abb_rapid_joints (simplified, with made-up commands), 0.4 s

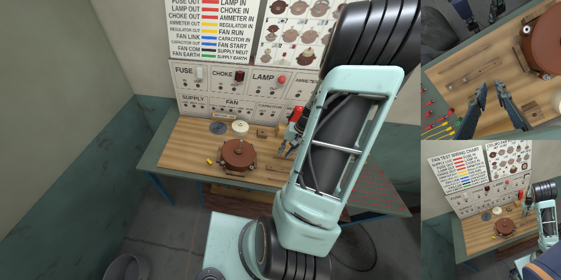R joints 1 32 -22 113 18 39 -21, 452 -144 122, 0 0 -100, 22 98 0, 23. Torso joints 451. Base. Camera -6 150 721, 61 12 -78, 19 -98 0
MoveAbsJ [0.7,31.7,-21.9,113.1,18.0,38.6,-21.2], v10, fine, tool0;
g_MoveTo 23.2;
Set_torso [451.0];
Set_base [0.0,0.0,0.0];

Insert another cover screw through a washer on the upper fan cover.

MoveAbsJ [15.5,34.2,-16.3,113.4,16.1,34.7,-45.3], v300, fine, tool0;
Set_base [-0.1,0.2,0.0];
